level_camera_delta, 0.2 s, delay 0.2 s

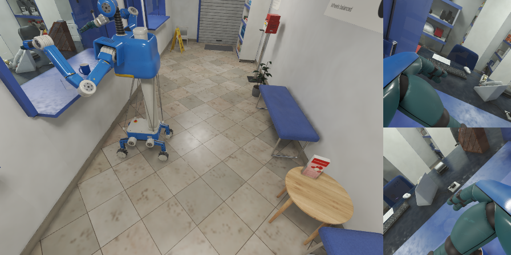R -957 392 1724, -67 35 -65, -59 28 76, 96, tips 15 -12 123, 21 106 124, 4 106 125. L -1015 387 1216, -35 40 85, 92 -1 38, 96, tips 15 12 123, 21 -106 124, 4 -106 125. Base. Camera 1665, 3 66 75, 100 -4 0

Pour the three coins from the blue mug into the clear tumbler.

R500500500500500500500 L496542588488507498500 B500500500
